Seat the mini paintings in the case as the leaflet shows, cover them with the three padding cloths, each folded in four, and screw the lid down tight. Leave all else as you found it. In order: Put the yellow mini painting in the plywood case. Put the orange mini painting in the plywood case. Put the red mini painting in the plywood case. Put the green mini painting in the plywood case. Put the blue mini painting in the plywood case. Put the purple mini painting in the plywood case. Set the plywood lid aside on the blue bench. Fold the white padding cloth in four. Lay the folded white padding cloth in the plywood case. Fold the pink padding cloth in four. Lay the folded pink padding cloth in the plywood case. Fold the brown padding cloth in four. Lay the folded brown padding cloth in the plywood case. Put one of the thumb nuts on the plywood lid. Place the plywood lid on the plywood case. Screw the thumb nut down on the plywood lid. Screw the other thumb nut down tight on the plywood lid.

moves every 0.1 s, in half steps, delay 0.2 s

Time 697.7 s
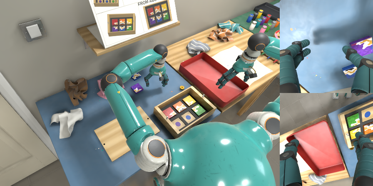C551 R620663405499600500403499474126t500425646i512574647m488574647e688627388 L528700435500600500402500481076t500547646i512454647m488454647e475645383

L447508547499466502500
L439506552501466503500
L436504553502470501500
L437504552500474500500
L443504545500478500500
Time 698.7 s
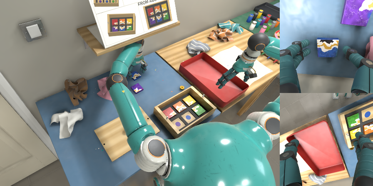C551 R620663405499600500403499474126t500425646i512574647m488574647e688627388 L500702458500600499423500436076t500547646i512454647m488454647e480649387

L500500500
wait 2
L502504501
L500510500501498498500
L501514498
L501512498
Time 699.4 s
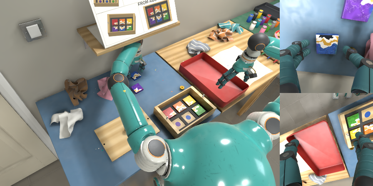C551 R620663405499600500403499474126t500425646i512574647m488574647e688627388 L499702459500600500424500435076t500547646i512454647m488454647e481649387

L503510499
L501510498
hold
hold
hold
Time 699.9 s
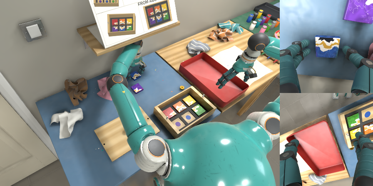C551 R621663405499600500403499474126t500425646i512574647m488574647e688627388 L499706459500600500425500434076t500547646i512454647m488454647e480651387

Lt500495500i500504500m500505500
hold
Li500504500m500505500
Lt500496500i500504500m500505500
Lt500496500i500505500m500505500
Lt500495500m500505500
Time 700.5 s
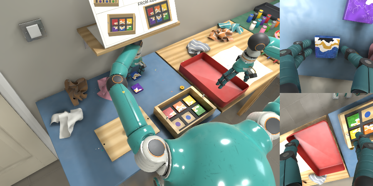C551 R620663405499600500403499474126t500425646i512574647m488574647e688627388 L499706459500600500425500434067t500542646i512458647m488459647e480651387

Lt500495500i500505500m500505500
Lt500495500i500505500m500505500
Lt500495500i500505500m500505500
Lt500499500i500505500m500501500
Li500501500
